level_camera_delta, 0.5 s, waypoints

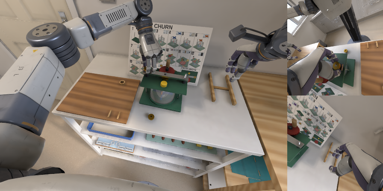R 317 300 348, 0 100 0, 28 0 96, 36, tips 15 22 124, 23 72 126, 6 72 125, -10 41 66, -21 39 59. L 16 352 447, 0 100 0, -39 0 92, 29, tips 15 -25 124, 24 -68 125, 6 -70 125, -10 -43 57, -22 -42 51. Base. Head 12 51. Camera 533, 0 77 64, 100 0 0

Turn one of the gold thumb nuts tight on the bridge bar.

R500500500500500500501t500500500i500500500m500500500r500500499l500500499 L499501500500418501502t500501500i500499500m500500500r500502507l501503505 B500500500
